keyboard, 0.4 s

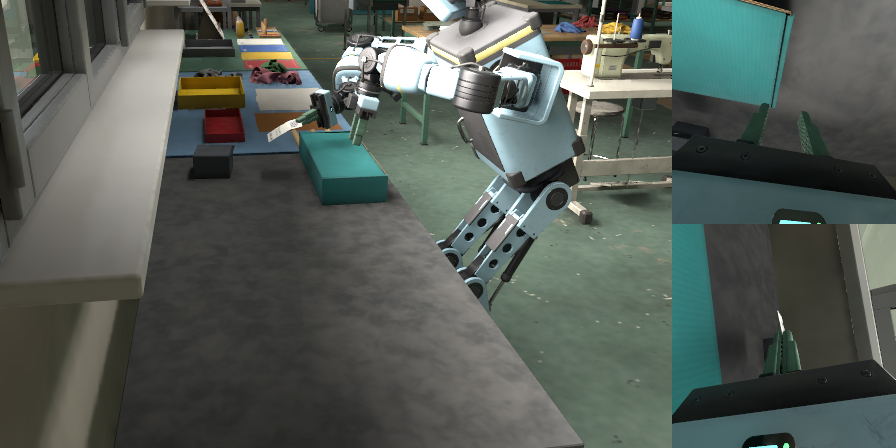R -98 542 2044, -72 25 -65, -24 -97 -10, 0. L 60 515 1781, -23 97 -5, 16 -1 -99, 42. Base. Camera 710, 1 40 92, 100 -2 0

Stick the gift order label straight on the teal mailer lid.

R> d54 f1 s4 k2 q1 x1
